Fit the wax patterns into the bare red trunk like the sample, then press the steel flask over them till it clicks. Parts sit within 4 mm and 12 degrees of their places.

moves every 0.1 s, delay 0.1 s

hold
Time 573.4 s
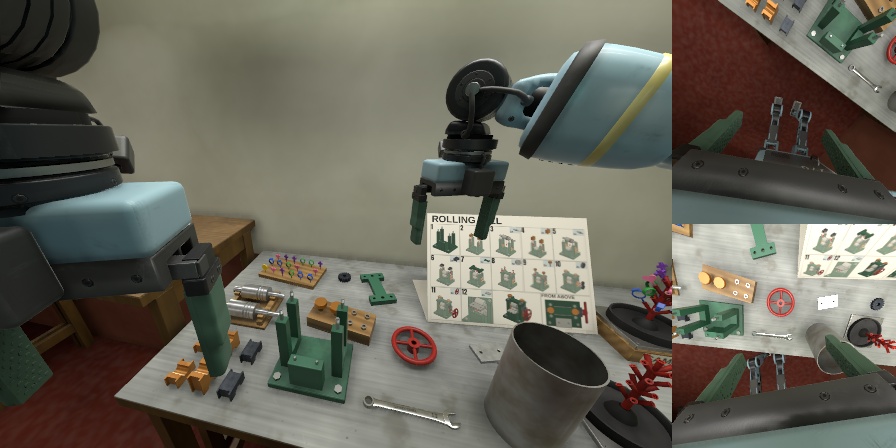C522 R549541337500600500599500515110e601510286 L464540277499600500599501515110e394506255 E491522

E494503
E481509
E471513
E473512
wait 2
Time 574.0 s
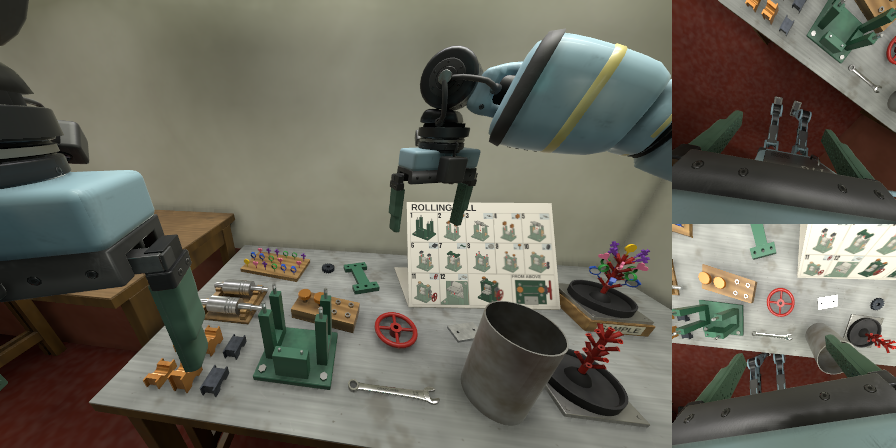C524 R539540342500600500597500524110e596509295 L460539274499600500597501524110e391505246 E486525

hold
hold
hold
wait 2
R500495499e500507506 L500496500e500504507
R500486499e499512512 L500487499e501506514
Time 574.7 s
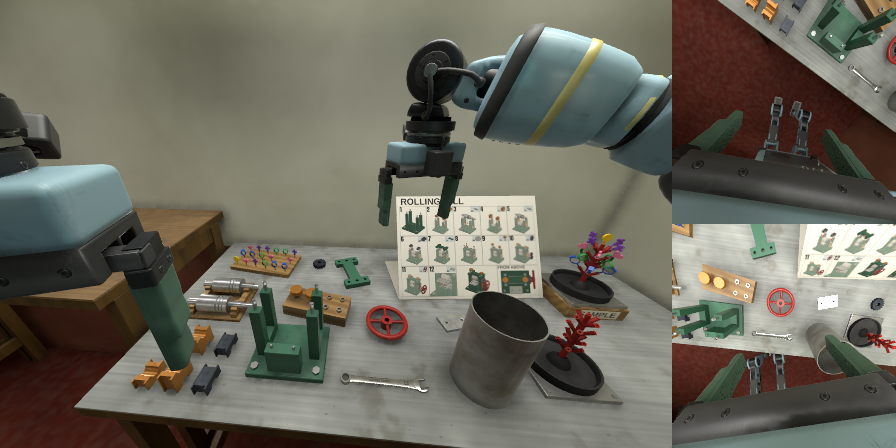C525 R536540343500600500596500527110e594510299 L459539273499600500596501526110e391506244 E485525

R500478500501500500500e497509513 L500479499501500500500e502501515
R500474500e495500509 L500475500e504495512
R500473499e494490504 L500473499e505491510
R500477500e496482499 L500476499e505491508
R500484501e499481497 L499483501e503492506
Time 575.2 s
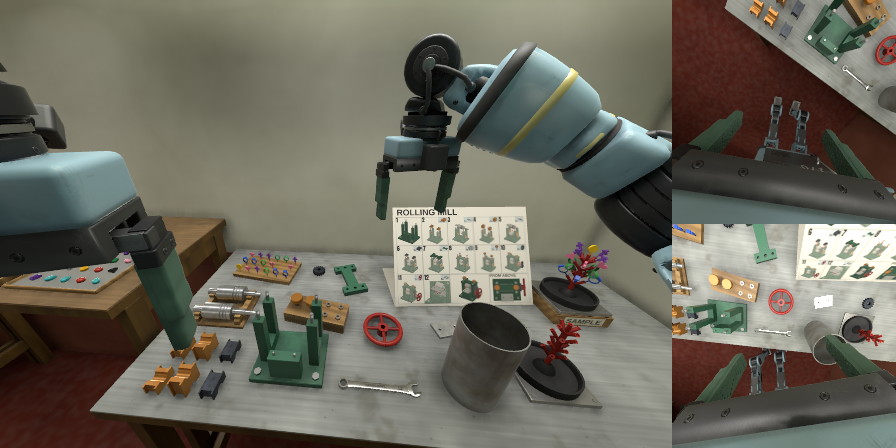C525 R535538346500600501596500527110e591521306 L458537276499600501596500526110e391515253 E485525

R499495502499500500500e500489499 L499494502499500500500e502500506
R499502502 Le502505506
R500504501 L500503501
hold
hold
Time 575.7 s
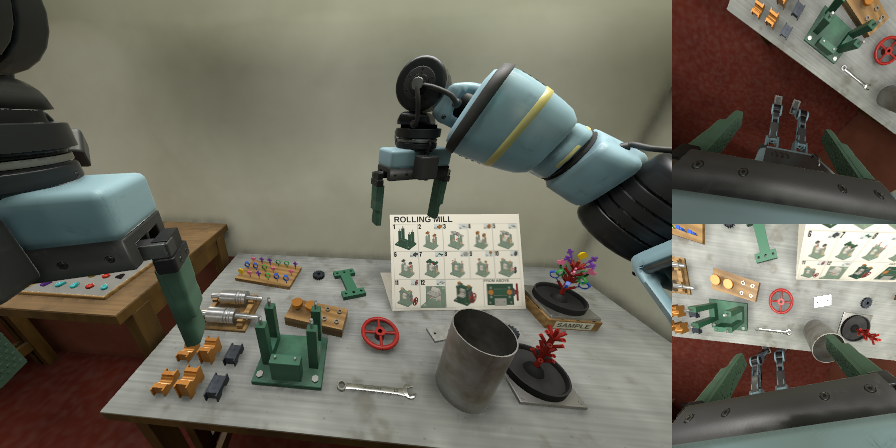C525 R534542349500600500596500527110e590522308 L457541279500600500596500526110e392521258 E485525

hold
B501500497
B503499491
B506498482
B508497472
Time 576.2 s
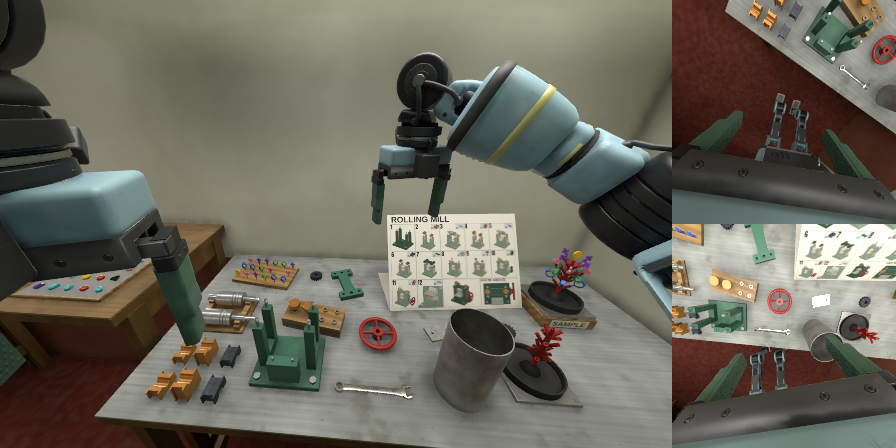C525 R534542349500600501596500527110e589522308 L457541279500600500596500526110e392521257 E485525

B511496463
B514495454
B516494447
B518493440
B520492434
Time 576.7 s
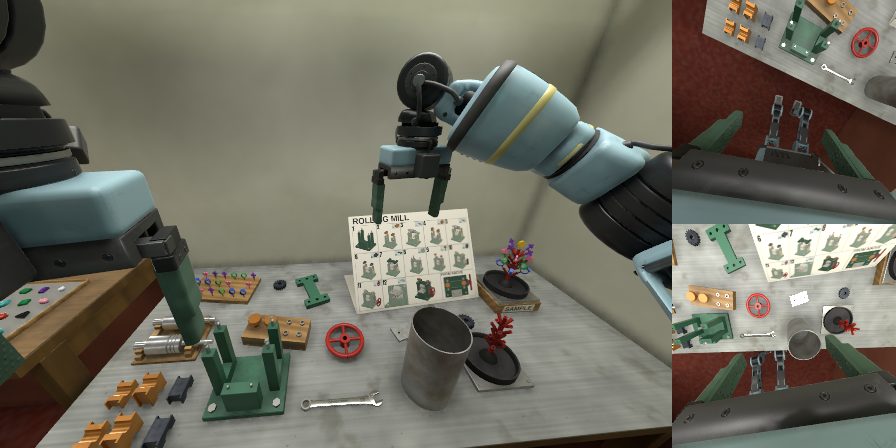C525 R534542349500600501596500527110e590522308 L457541279500600500596500526110e392521258 E485525

B521491428
B522490424
B524490421
B524490419
B524490418
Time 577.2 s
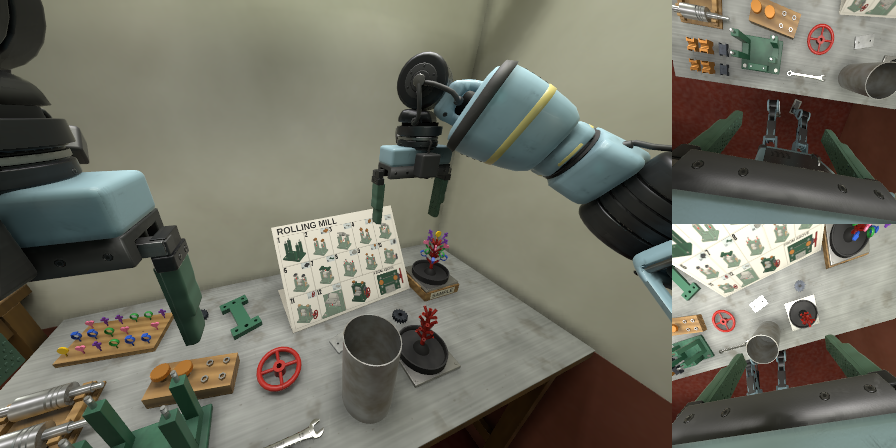C525 R534542349500600501596500527110e586522309 L457541279499600500596500526110e390521253 E485525

B524490418
B524490419
B524490421
B523491424
B521491429
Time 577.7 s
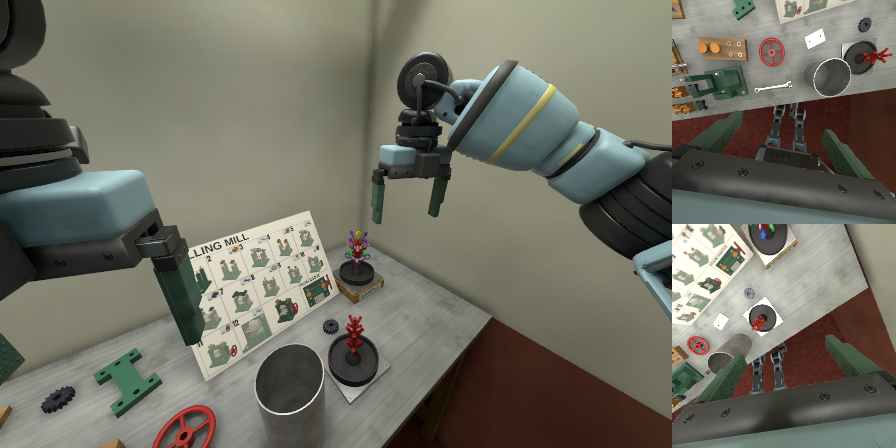C525 R534542349500600501596500527110e587522309 L457541279500600500596500526110e390521253 E485525

B519492434
L500499499 B517493441
B516494448
L499500499500500500500 B514495455
L500500500 B511496463
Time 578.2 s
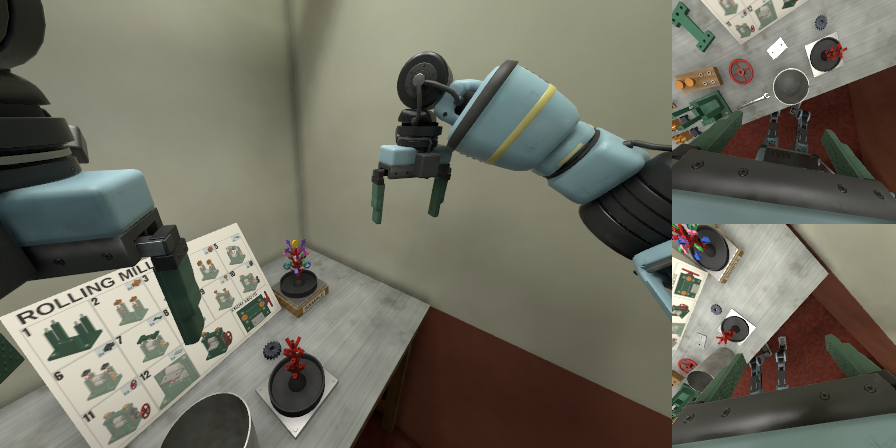C525 R534542349500600501596500527110e588522308 L457541279499600500596501526110e391521255 E485525

B508497472
B505498482
B502499492
L499500499
hold
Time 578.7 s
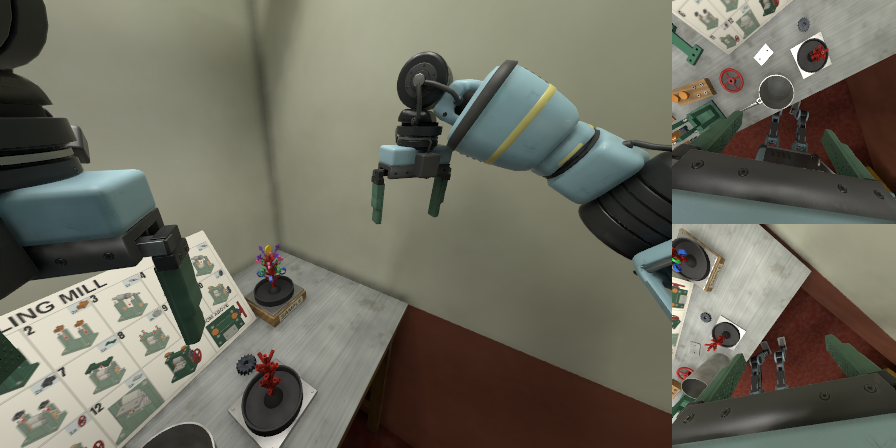C525 R534542349500600500596500527110e590522308 L457541279499600500596501526110e392520258 E485525

hold
hold
E501500
E512503
E536511
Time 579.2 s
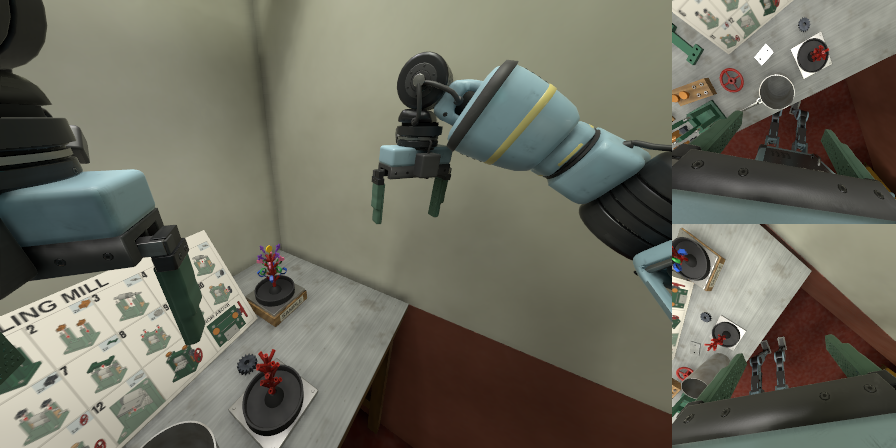C525 R535542349500600500596500527110e590522307 L457541279499600500597501526110e392521258 E485525

E570521
E602531
E625538
E633541
E625538
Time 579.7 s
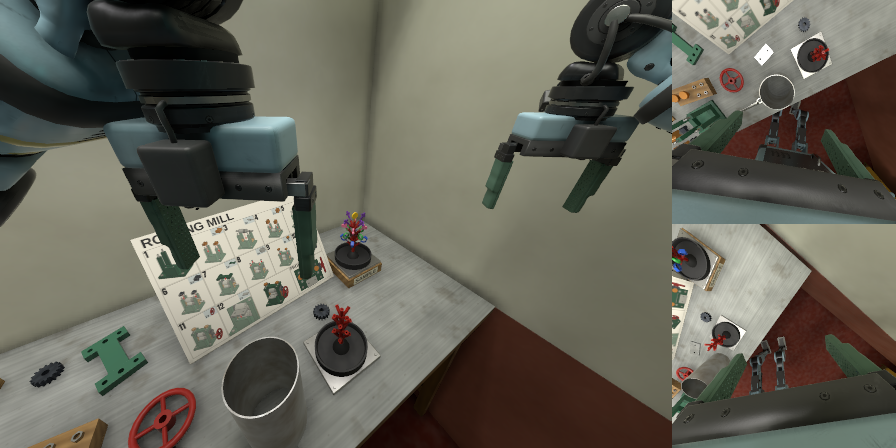C534 R590538317500600500597500475110e618518254 L489537295499600500597501475110e422517309 E515534

E602531
E568521
hold
hold
hold
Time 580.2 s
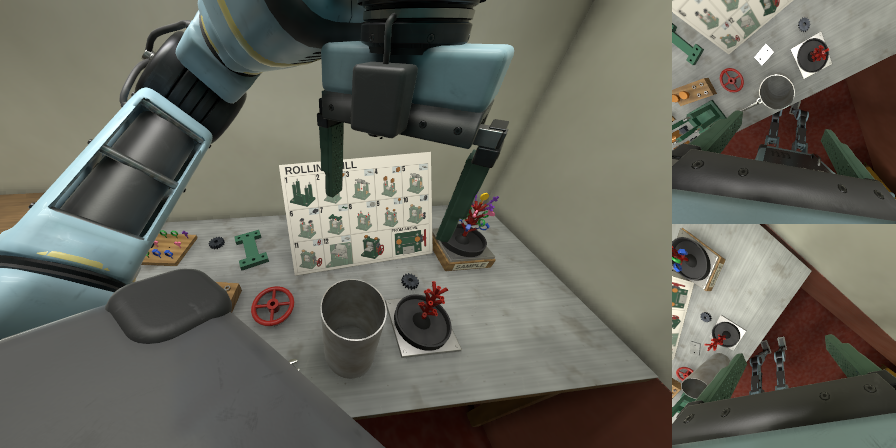C541 R616536279500600500581500442110e619516211 L513535296500600500581501441110e456515334 E536541

hold
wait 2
L494502503500498500460e489496500
L487505506501495499460e476492500
L476509511502492499460e460491500
L467514515502488499460e448492498
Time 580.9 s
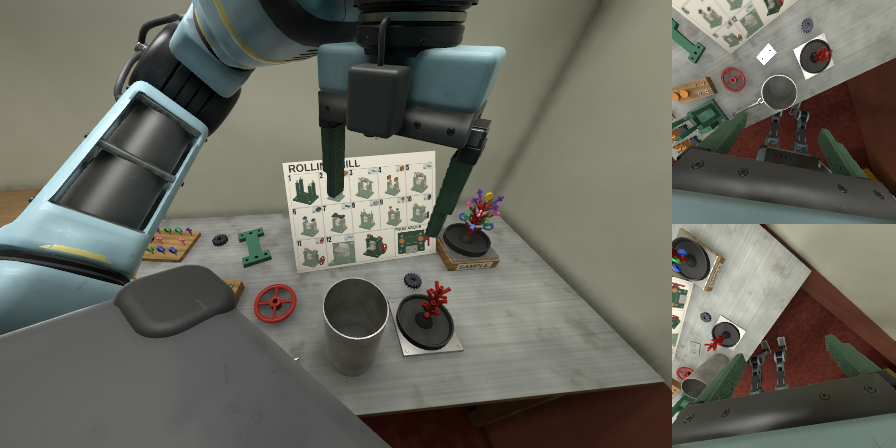C541 R616536279500600500581500441110e619516210 L511536297500600501583501444092e452513334 E536541

L457519520503484498460e438502498
L449521524504482498460e434515498
L444524527504480498473e432524494
L443525528504480499500e432528488
L442525528504479500500
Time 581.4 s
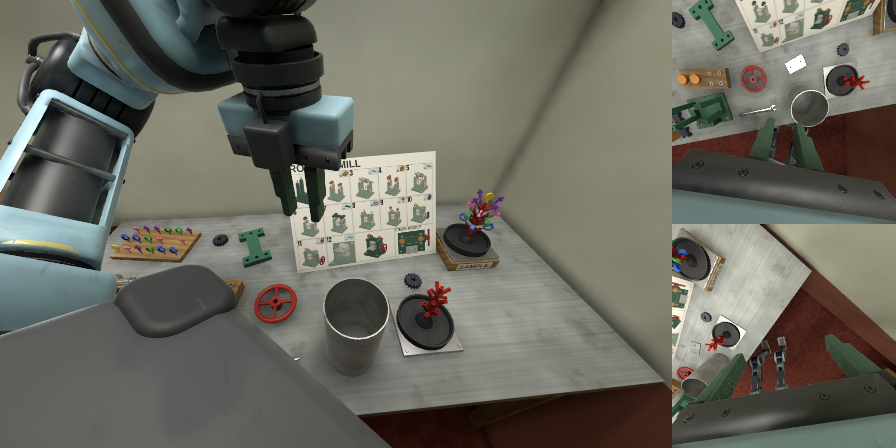C541 R617536279500600500581500441110e619516210 L484548310502600508596500474022e412521331 E536541

L441525527504479500500
L441524528504479500500
L441523528505479500500
L440522528505479501500
L439521528505479501500
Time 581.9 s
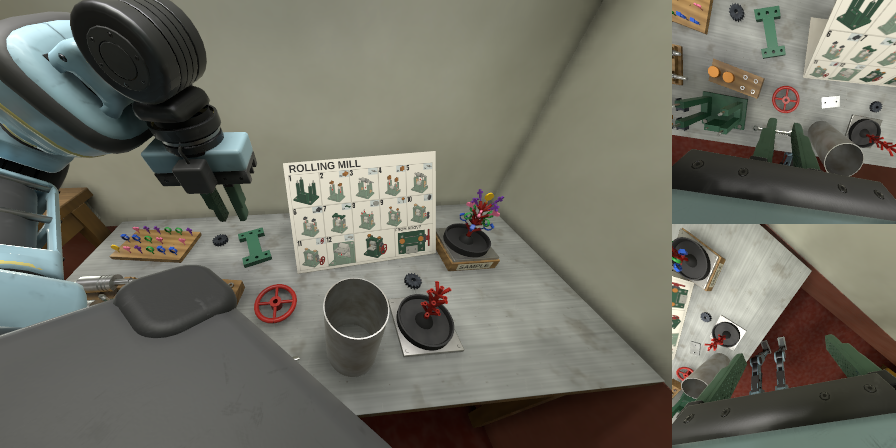C541 R616536279500600500581500441110e619516210 L456559323499599515600500508022e386536318 E536541

L438519528505478502500
L438517529505478502500
L438516529504478502500e475503451
L437515529504478503500e478487452
L436513529505478504500e484476457
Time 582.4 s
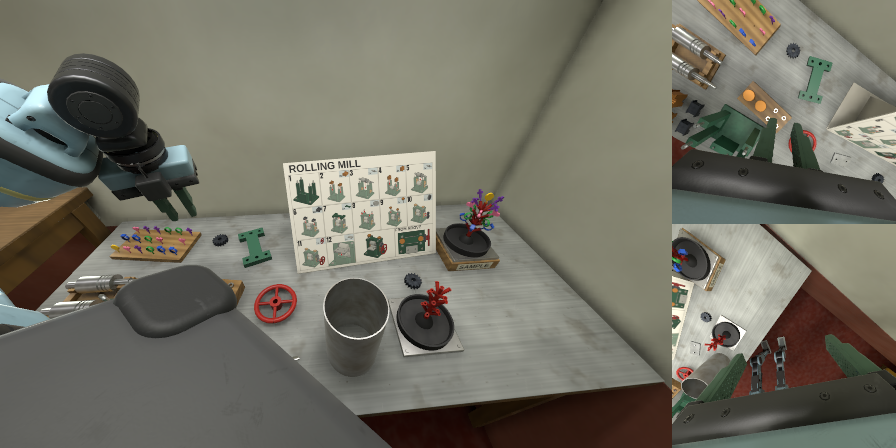C541 R616536279500600500581500441110e619516210 L420570339488597520587500550022e365545287 E536541

L436511530505478503500e490477467
L436509530504478503500e495486480
L435508530504478504500e498494491
L435508530504478504500e500497499
L436507529504478504500e502497507
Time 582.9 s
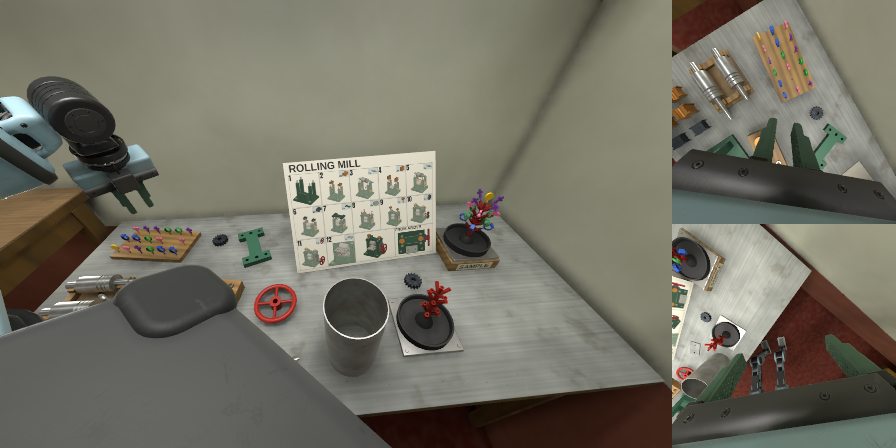C541 R616536279500600500581500441110e619516210 L385576354473594519559501580022e362538277 E536541

L436507529503478505500e504500515
L436507529502477505500
L437511529502478505500
L440516527502479505500
L450529523502482504500
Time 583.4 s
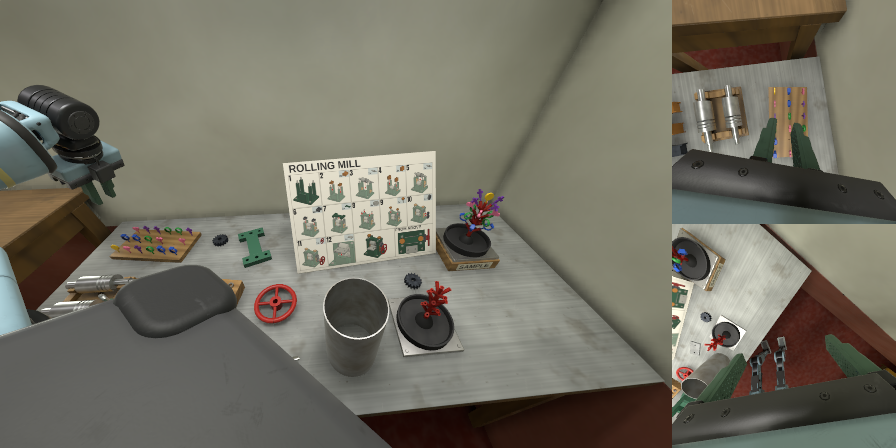C541 R616536279500600500581500441110e619516210 L351581368459591509522501597022e366538288 E536541

L463541518501487503500
L479544512501493502500
L491539507501497502500
L498528503
L501518502500500500500
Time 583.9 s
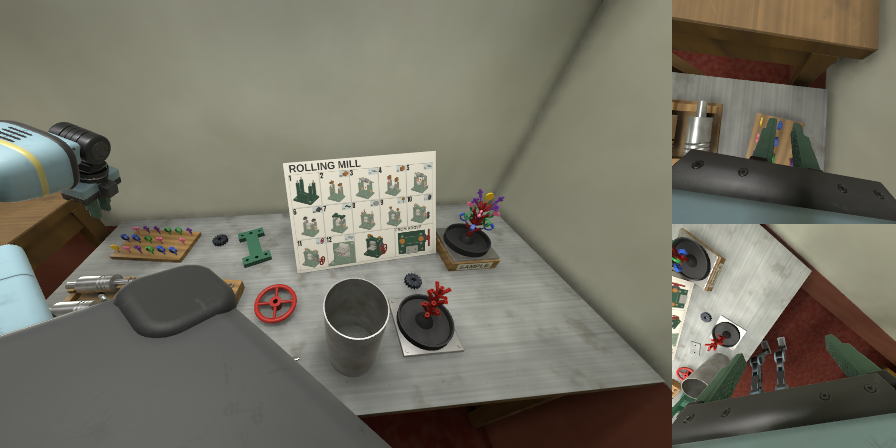C541 R616536279500600500581500441110e619516210 L336599373455589502505500600022e369541296 E536541

L501508501
hold
hold
L500500500
L500501500
L500503500
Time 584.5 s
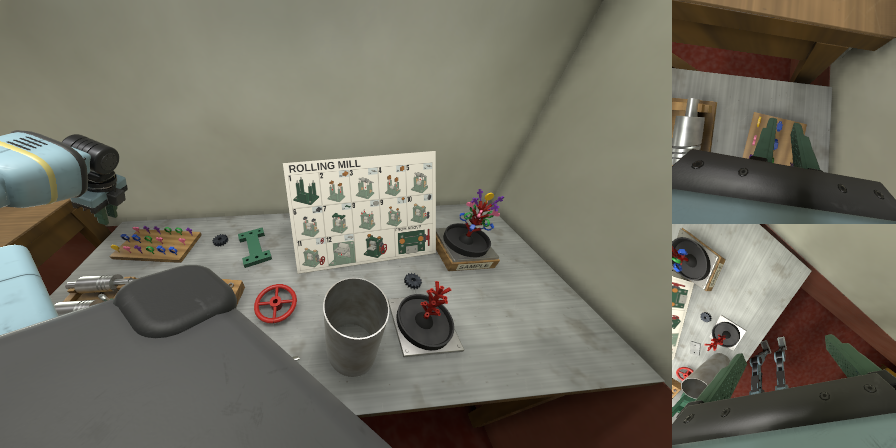C541 R616536279500600500581500441110e619516210 L336603374455589502505500600022e370541297 E536541

L499506500501501500500
L499514499502502500500
L498521499
L499524500
L500523501
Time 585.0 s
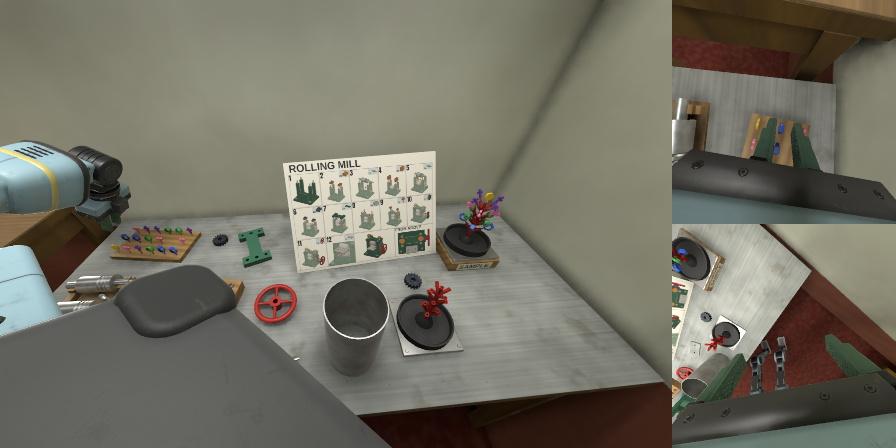C541 R616536279500600500581500441110e619516210 L336610374455589505507498600022e369541297 E536541

L500520501
L500518500
L500515500
L500513500
L501510500500501501500
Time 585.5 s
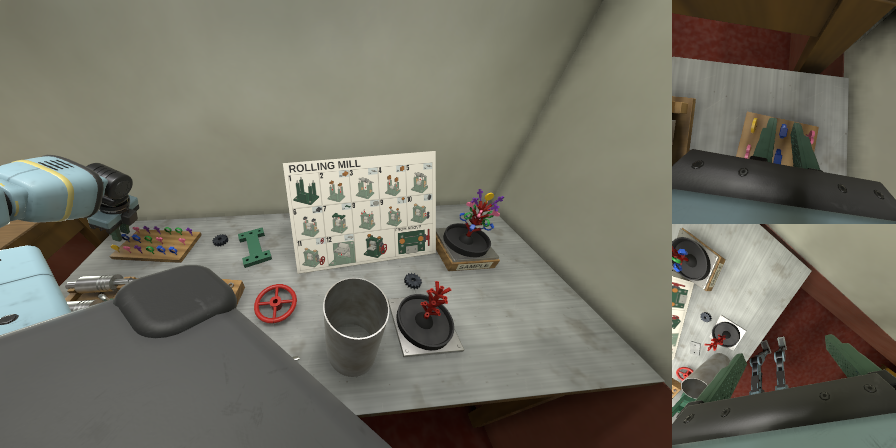C541 R616536279500600500581500441110e619516210 L336620374455589505507498600022e371543300 E536541

L501507500
L500503500500500500500
hold
hold
L500500500500500500486
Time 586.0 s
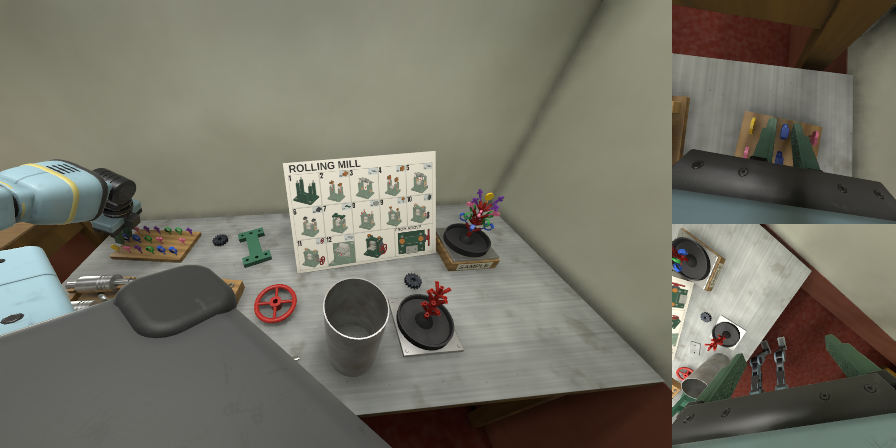C541 R616536279500600500581500441110e619516210 L336623374454589505508499600022e372544301 E536541

hold
hold
hold
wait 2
L500492500
L500484500e496499493
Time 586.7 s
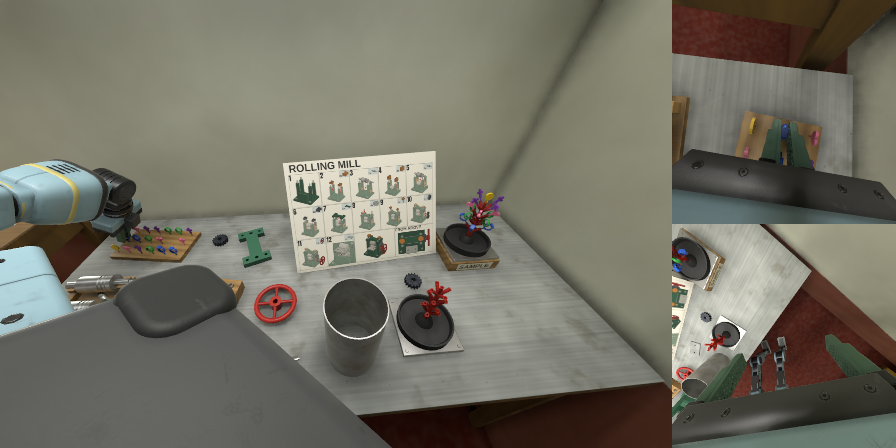C541 R616536279500600500581500441110e619516210 L336622373454589505508499600009e371543300 E536541

L500472500e494499489
L502462499
L510452497500501499500
L522448495500502497500
L540457491499504496500
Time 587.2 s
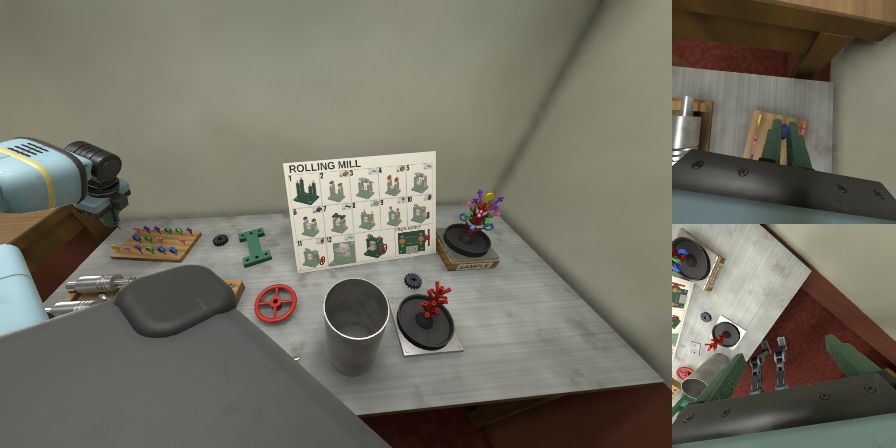C541 R617536279500600500581500441110e619516210 L339603373455589506509498600009e369542295 E536541

L556473487499505494500
L566488486499506493500
L569498485498506492500e498502495
L571502485497506492500e500505501
L571503485498507492500e502505506
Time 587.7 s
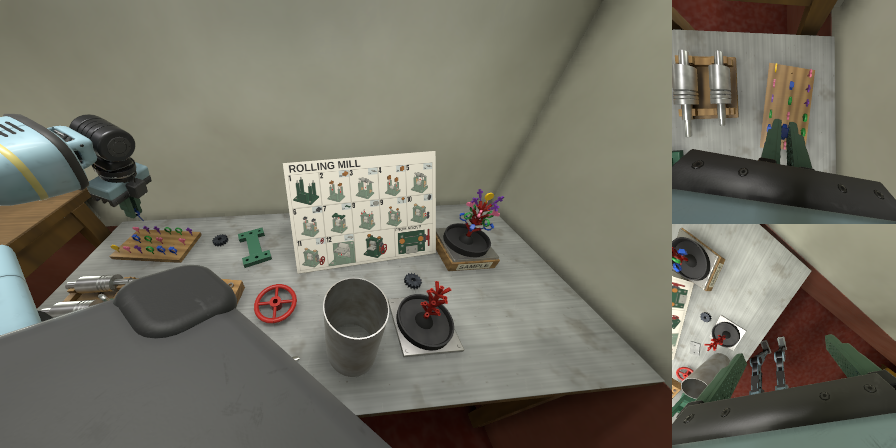C541 R616536279500600500581500441110e619516210 L370593366466594508518498598009e365539288 E536541

L572502484498507492500
L572503483497506492500
L572502484497506492500
L572502484497506492500
L571502484496507492500
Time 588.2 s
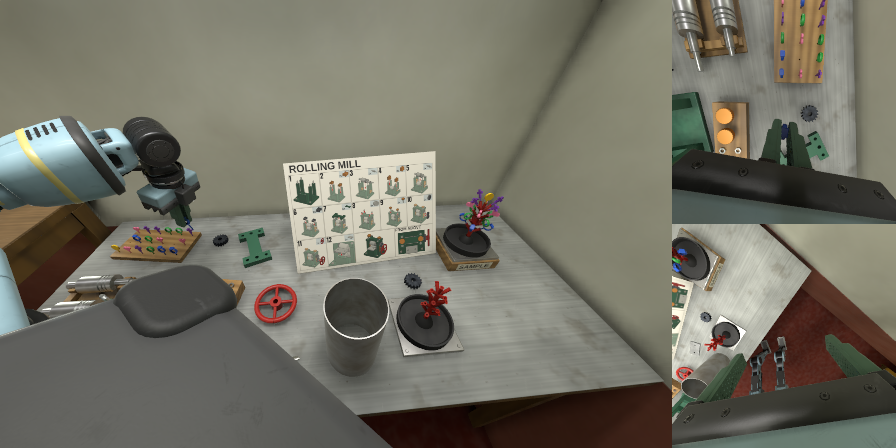C541 R617536279500600500581500441110e619516210 L408594358480598508529498596009e368541293 E536541

L571502483496507492500
L571501483497506493500
L570501483497506493500
L570501484496507493500
L570501484496507493500
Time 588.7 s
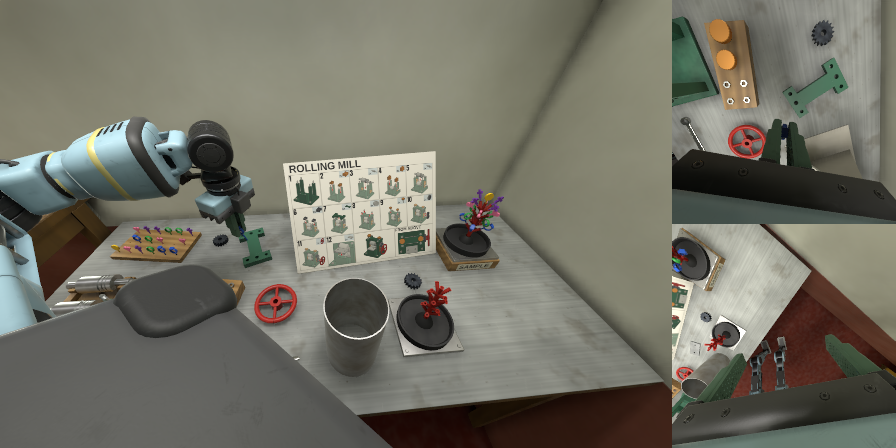C541 R617536279500600500581500441110e619516210 L449594348495600503542499591009e382545314 E536541

L570500484496506493500e540506537
L569500483496506493500
L569499483496506493500
L569500483496506493500
L569500484496507493500
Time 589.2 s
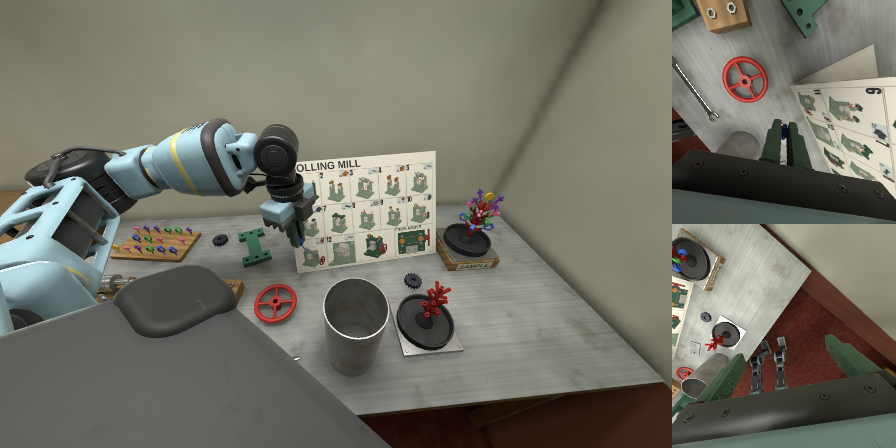C541 R616536279500600500581500441110e619516210 L486594339507600496552500586009e406549332 E536541

L568500483496507493500e555505521
L568500483496506493500e555504516
L568500483495506493500e557505512
L566502483496506494500e556507507
L559508483496505495500e552508503
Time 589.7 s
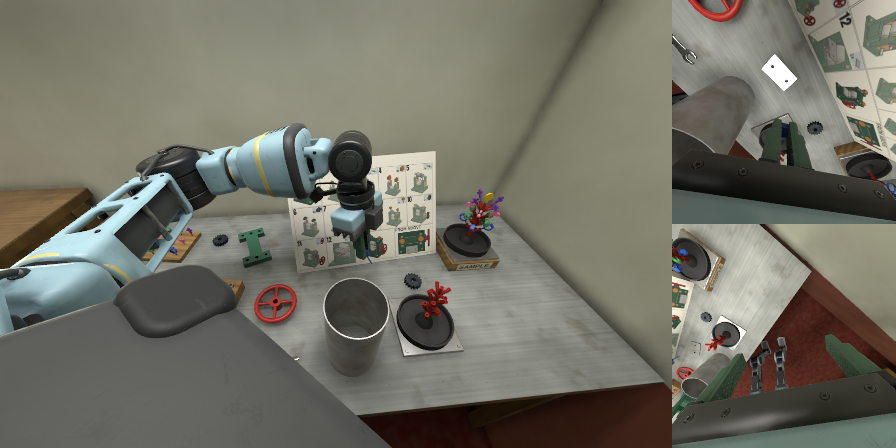C541 R616536279500600500581500441110e619516210 L522595330517598486562500579009e437552341 E536541

L547512484498503496500
L532519485499502498500
L519517489
L510512493
L504506497
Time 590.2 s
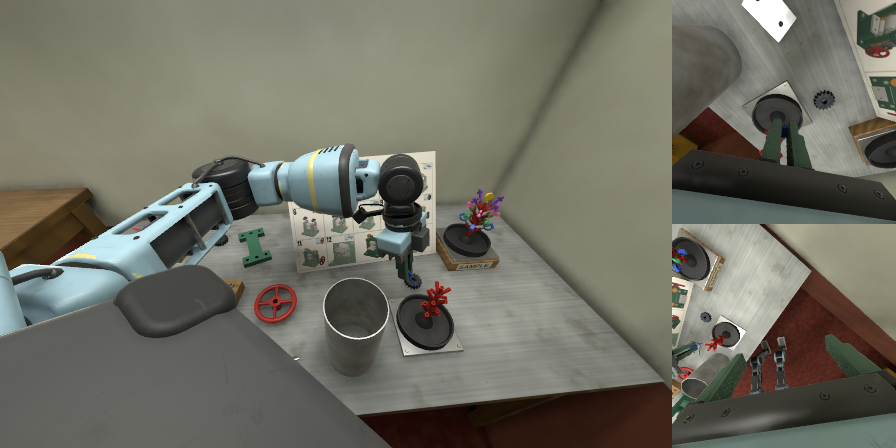C541 R616536279500600500581500441110e619516210 L538602323520597483564500576009e451556340 E536541

hold
hold
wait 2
L502504496
L505509491500501500500
L507511489
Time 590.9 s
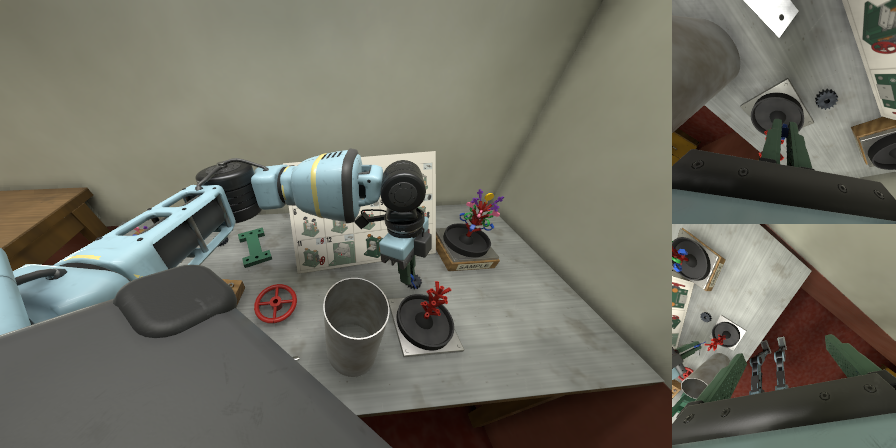C541 R617536279500600500581500441110e619516210 L540604321520597483565500576009e453558340 E536541

L506509491
L503505495
hold
hold
L500500500500501501500
L501502499
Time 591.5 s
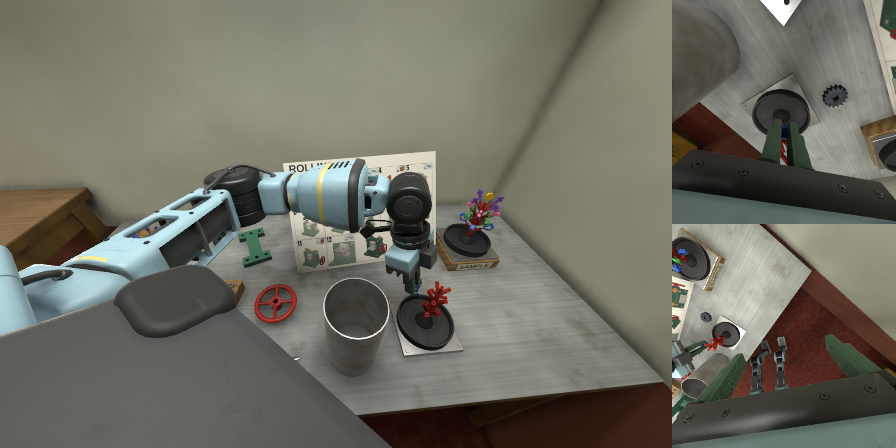C541 R617536279500600500581500441110e619516210 L542607319520597483565500576009e455559339 E536541

L501503499499502501500
L501504499
L502503498
L502503498
L502503498
